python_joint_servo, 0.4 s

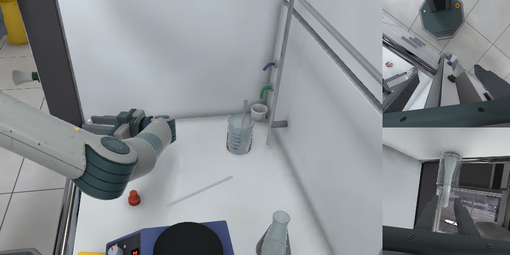R joints 42 62 -70 89 -29 72 69, 459 -246 109, -23 95 -23, -97 -24 0, 36. L joints 107 14 -75 126 -65 95 -65, 363 -2 398, 0 0 -100, 0 100 0, 128. Torso joints 864. Camera -66 -1047 813, 62 48 -62, 62 -79 0
right.servo_j([0.730, 1.081, -1.224, 1.551, -0.505, 1.260, 1.208])
right.gripper.move(0.036)
left.servo_j([1.873, 0.249, -1.305, 2.194, -1.134, 1.664, -1.136])
left.gripper.move(0.128)
torso.move(0.864)

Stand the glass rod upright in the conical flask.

right.servo_j([0.874, 1.123, -1.243, 1.432, -0.678, 1.407, 1.267])
left.servo_j([1.872, 0.250, -1.305, 2.193, -1.135, 1.665, -1.139])
